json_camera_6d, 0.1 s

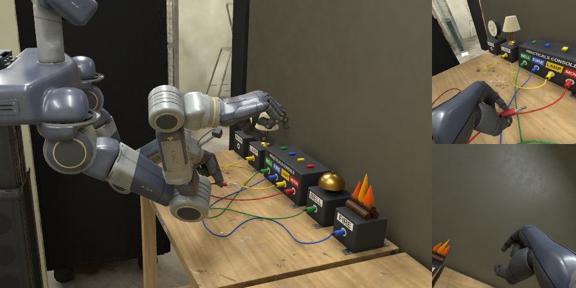R 125 -25 947, 69 61 37, 69 -72 -10, 14, tips 15 26 124, 15 68 125, 7 43 74, -10 40 66, -22 39 59. L 15 119 1472, 47 85 25, -8 32 -94, 3, tips 15 -34 124, 16 -59 126, 7 -45 64, -10 -42 57, -22 -41 52. Base. Camera 676, 2 -94 -33
{"right": {"position": [0.125, -0.025, 0.947], "rotation": [-0.207, -0.325, 0.923, 0.688, -0.719, -0.098], "gripper": 0.014, "thumb": [0.015, 0.026, 0.124], "index": [0.015, 0.068, 0.125], "middle": [0.007, 0.043, 0.074], "ring": [-0.010, 0.040, 0.066], "little": [-0.022, 0.039, 0.059]}, "left": {"position": [0.015, 0.119, 1.472], "rotation": [0.880, -0.425, -0.214, -0.076, 0.318, -0.945], "gripper": 0.003, "thumb": [0.015, -0.034, 0.124], "index": [0.016, -0.059, 0.126], "middle": [0.007, -0.045, 0.064], "ring": [-0.010, -0.042, 0.057], "little": [-0.022, -0.041, 0.052]}, "base": [0.000, 0.000, 0.000]}

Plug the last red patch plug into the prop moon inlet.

{"right": {"position": [0.125, -0.025, 0.947], "rotation": [-0.207, -0.325, 0.923, 0.688, -0.719, -0.099], "gripper": 0.014, "thumb": [0.015, 0.026, 0.124], "index": [0.015, 0.068, 0.125], "middle": [0.007, 0.043, 0.073], "ring": [-0.010, 0.040, 0.065], "little": [-0.021, 0.039, 0.059]}, "left": {"position": [0.021, 0.105, 1.507], "rotation": [0.877, -0.473, -0.082, 0.089, 0.329, -0.940], "gripper": 0.000, "thumb": [0.016, -0.044, 0.122], "index": [0.017, -0.050, 0.123], "middle": [0.007, -0.045, 0.065], "ring": [-0.010, -0.043, 0.057], "little": [-0.021, -0.040, 0.052]}, "base": [0.000, 0.000, 0.000]}
